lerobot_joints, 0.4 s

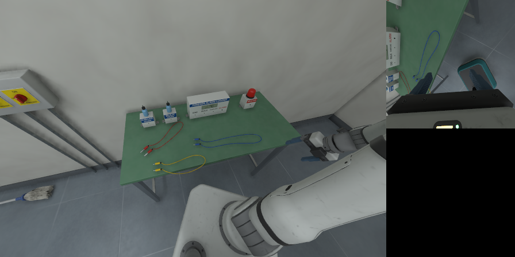R joints 44 15 123 31 52 -37, 407 -211 203, 21 35 -91, -42 -81 -41, 92. Torso joints 531. Base. Head 16 52. Camera -4 171 735, 60 17 -78, 28 -96 0
{"j1.pos": 44.0, "j2.pos": 15.1, "j3.pos": 123.1, "j4.pos": 30.6, "j5.pos": 51.6, "j6.pos": -37.3, "grip.pos": 84, "t1.pos": 530.7, "forward.pos": 0.0, "left.pos": 0.0, "turn_left.pos": 0.0, "pan.pos": 16.0, "tilt.pos": 51.7}

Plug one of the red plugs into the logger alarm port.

{"j1.pos": 25.6, "j2.pos": 19.1, "j3.pos": 118.8, "j4.pos": 31.2, "j5.pos": 51.6, "j6.pos": -51.0, "grip.pos": 71, "t1.pos": 530.7, "forward.pos": 0.0, "left.pos": 0.0, "turn_left.pos": 0.0, "pan.pos": 15.9, "tilt.pos": 51.7}
